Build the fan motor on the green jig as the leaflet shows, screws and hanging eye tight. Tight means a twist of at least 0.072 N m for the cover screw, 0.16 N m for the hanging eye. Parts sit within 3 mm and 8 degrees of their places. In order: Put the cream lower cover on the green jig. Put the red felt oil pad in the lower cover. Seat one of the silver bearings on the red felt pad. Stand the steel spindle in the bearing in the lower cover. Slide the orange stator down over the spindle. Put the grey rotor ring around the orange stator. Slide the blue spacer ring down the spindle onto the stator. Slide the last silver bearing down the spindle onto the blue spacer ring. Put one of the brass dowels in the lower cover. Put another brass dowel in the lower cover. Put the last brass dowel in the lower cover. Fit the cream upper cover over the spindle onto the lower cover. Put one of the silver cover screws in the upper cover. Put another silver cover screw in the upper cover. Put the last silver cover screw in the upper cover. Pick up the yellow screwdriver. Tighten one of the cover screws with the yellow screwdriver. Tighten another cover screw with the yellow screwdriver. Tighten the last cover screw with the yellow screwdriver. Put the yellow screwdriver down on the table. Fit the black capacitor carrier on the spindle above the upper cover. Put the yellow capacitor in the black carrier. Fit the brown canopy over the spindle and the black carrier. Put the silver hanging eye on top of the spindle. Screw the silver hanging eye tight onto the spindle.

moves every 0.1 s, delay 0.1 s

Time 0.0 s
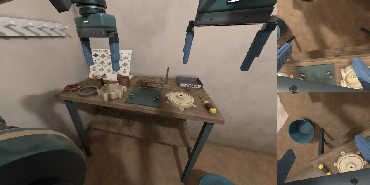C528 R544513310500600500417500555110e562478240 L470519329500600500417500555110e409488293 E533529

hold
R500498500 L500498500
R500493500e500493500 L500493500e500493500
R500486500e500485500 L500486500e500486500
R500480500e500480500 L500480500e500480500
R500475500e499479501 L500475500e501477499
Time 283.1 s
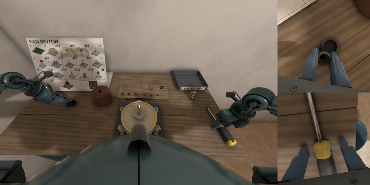C548 R597617301500600500599500512056e634536241 L402609335532590529566500425021e367533250 E500549

hold
R500495500 L500494499
R500486500 L502485499
R498474503 L511473498500501500500
R497462507502499501500 L524463494500503500500
R492460519505497502500 L538462489499504500500
R486467534509495502500 L549468486499505500500
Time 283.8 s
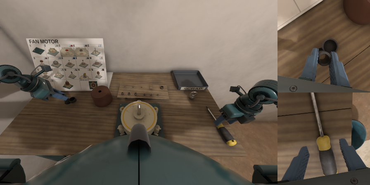C548 R597607302500600502599500513056e635535238 L407599334532590528565501424021e366532248 E500549

R480477548512493503500 L556474485500505500500
R477485555514492504500e495489533 L558475485500506499500e501497508
R476489556515492504500e493487534 L558475484500506499500e507486521
R477489556516492503500 L557476485499506500500e509480528
R478494552515492503500 L557474485500506500500e512476530
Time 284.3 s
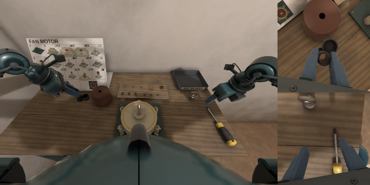C548 R585594328492596525597502526056e632529255 L438582325535590525556501417021e369526256 E500549

R481500544512494503500 L557476484500506500500
R487508529509496503500 L557476484500505500500
R494515515 L557475484500505499500
R499515505502499500500 L557475484500505499500
R500508501 L557475485500506500500e537469537
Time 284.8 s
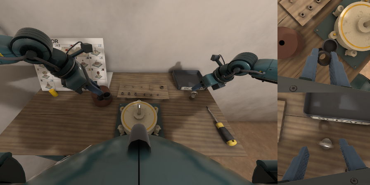C548 R578595345485591539594501534056e629529263 L466571316537590521549501413021e377516271 E500549

L558475485500506500500e541468535
L557475485500506499500e544470530
L552483486500505499500
L543497489500504499500
L529511492
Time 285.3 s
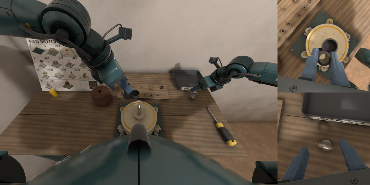C548 R578597345486591539594500534056e629530264 L495559308539591517540500408021e399501289 E500549

L514519497501501500500
L504518499
L500509500
hold
hold
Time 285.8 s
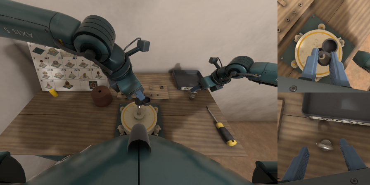C548 R578598345486591539594500534056e629530264 L503566306540590517537501407021e407501294 E500549

L499506501501498500500
L498511501502496499500
L498514500
L499514500e502502502
L500515501
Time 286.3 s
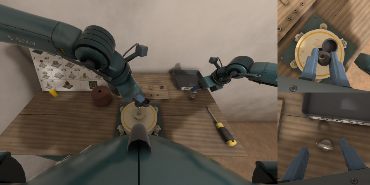C548 R578597345486591539594500534056e629530264 L503569306540590519541502409021e407501295 E500549

L500514501
L500509500
hold
hold
hold
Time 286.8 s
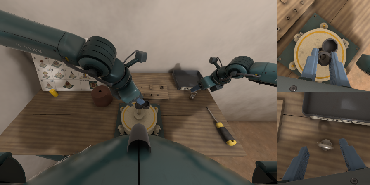C548 R578597345486591539594500534056e629530264 L503573306541589520540502409021e408502296 E500549

L499502500
L500497500
R500500501 L500496500
L500496500
hold
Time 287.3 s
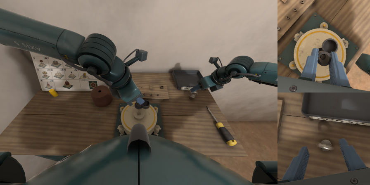C548 R578597345486591539594500534056e629530264 L503572306540590519540502409021e408502295 E500549

hold
L500505500
L500509499
L500507499
hold
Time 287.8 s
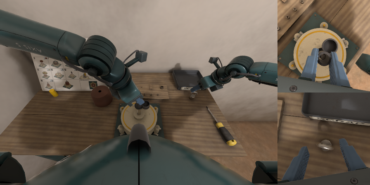C548 R578597345486591539594500534056e629530264 L503573306540589520540502409021e408502296 E500549

hold
L500501500
L500496500
hold
L500497500
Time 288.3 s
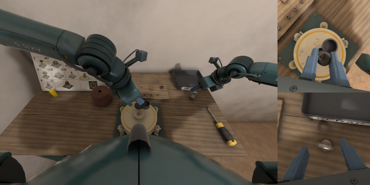C548 R578598345486591539594500534056e629530264 L503572306540590519540502409021e408502296 E500549

hold
hold
L500505500
L500509500500499499500
L500508500
hold
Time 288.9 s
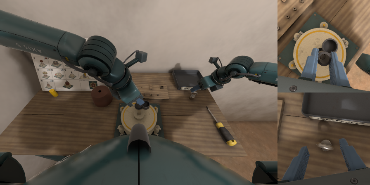C548 R578597345486591539594500534056e629530264 L503573306540589519541501409021e408503296 E500549

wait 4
L499500501
hold
hold
hold
L500510501
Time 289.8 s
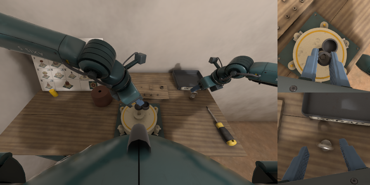C548 R578597345486591539594500534056e629530264 L503574306541589519541501409021e407503296 E500549

L500520501e506505505
L500526501e507509507
L500526501
L499522502
L499516502
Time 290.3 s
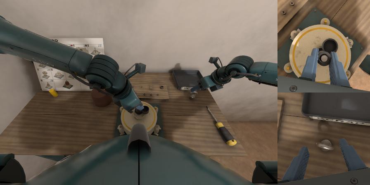C548 R578597345486591539594500534056e629530264 L503585306541589519541501409021e409509300 E500549

L499508502501500501500
hold
L499503502
hold
L499503502500499501522
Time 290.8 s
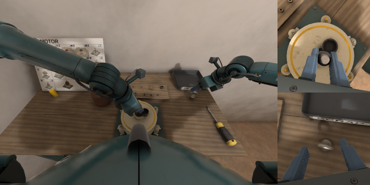C548 R578597345486591539594500534056e629530264 L503587306541589519541501409021e410510300 E500549

hold
L499503502500500500500
L500500500
hold
hold
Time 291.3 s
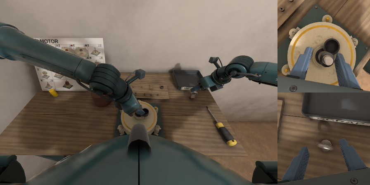C548 R578597345486591539594500534056e629530264 L503588306540589519541501409043e410510300 E500549

L500498500
L500490500
L500478500
L498464500e493479487
L494456502e487477482
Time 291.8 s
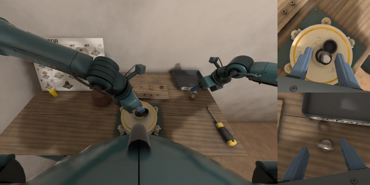C548 R578597345486591539594500534056e629530264 L502579306540589519541501409043e408505297 E500549

L481464506499501501500e476487479
L467480511498502502500
L453497516498502503500
L446509518498502503500
L443514518498502503500
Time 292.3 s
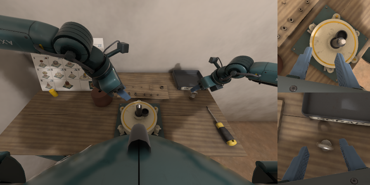C548 R578597345485591539594500534056e629530264 L484570313537591517539501408043e390507285 E500549

L442515519498503504500e466520470
L443514519499503504500e473516471
L443514519499502504500
L442514519499502504500
L443514519498502504500
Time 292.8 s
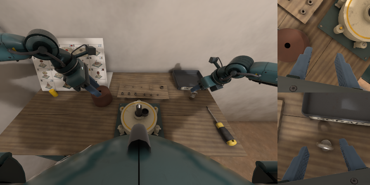C548 R578597345485591539594500534056e629530264 L453578324532594513535501406043e376518270 E500549

L443514520498502504500
R500500500 L443514520499503504500
L442514520499503504500e494506489
L443513519499502504500e497503494
L443513520499502504500e499504499
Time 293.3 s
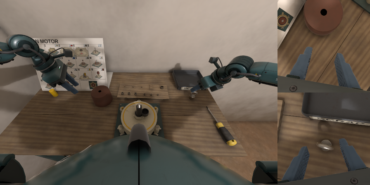C548 R578597345486591539594500534056e629530264 L425584334526596510532501405043e372523264 E500549

L442514520499502504500e501504504
L442514520499502504500
L443513520499502504500
L443513521499502504500
L444513521500502504500
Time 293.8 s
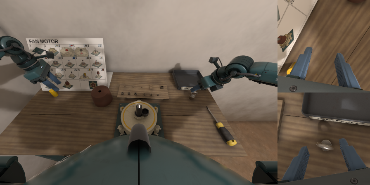C548 R578597345486591539594500534056e629530264 L394591344520598506528500404043e372525266 E500549

L449516518500502504500
L457519515500502504500
L473522511
L488521506
L497513503
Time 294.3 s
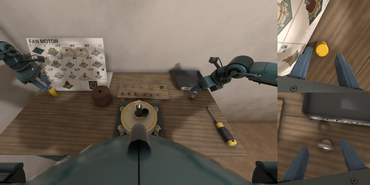C548 R578597345486591539594500534056e629530264 L373602352515599504525500403043e378531277 E500549

hold
hold
L501500500
L501502500
L502508501499500500500
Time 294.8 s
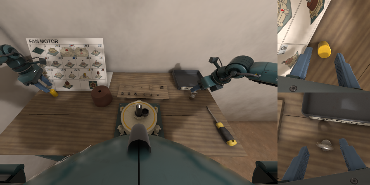C548 R578597345486591539594500534056e629530264 L373604353515599505525501403043e378531277 E500549

L503515502
L502518502
L500517501
L500511500
hold
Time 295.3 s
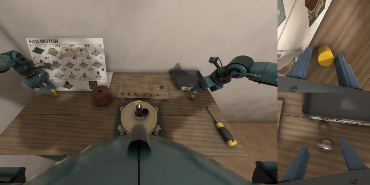C548 R578597345486591539594500534056e629530264 L374611353515599504525500403043e380535280 E500549

hold
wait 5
L500500500500500501460
L500500500500500501460
L500500500500500500460
hold
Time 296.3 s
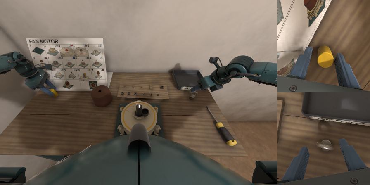C548 R578597345486591539594500534056e629530264 L374611353514599504525500403043e380535280 E500549

hold
hold
L500500500500500500465
hold
hold
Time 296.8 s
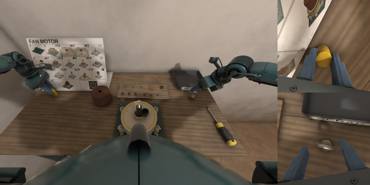C548 R578597345486591539594500534056e629530264 L374611353515599504525500403025e380535280 E500549

hold
Re500501500 L501495499e500494500
L502485499
L510475497
L523468492500502500500
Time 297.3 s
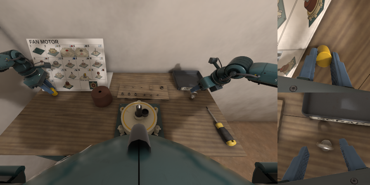C548 R578598345486591539594500534056e629531264 L375606352514599504525500403025e379532278 E500549

L537469487499503500500
L549476484499503499500
L555483482499503499500
L558484481500504500500e496490490
L557484481500504500500e499489495
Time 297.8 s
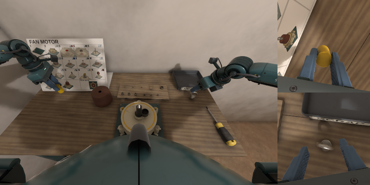C548 R578598345486591539594500534056e629531264 L400594344514599503520500402025e374525269 E500549

L558485480499504500500e501491499
L558485480499503499500e504492505
L557485481499503499500e506490508
L557484482500504500500e509488512
L556484482500504500500e512486515
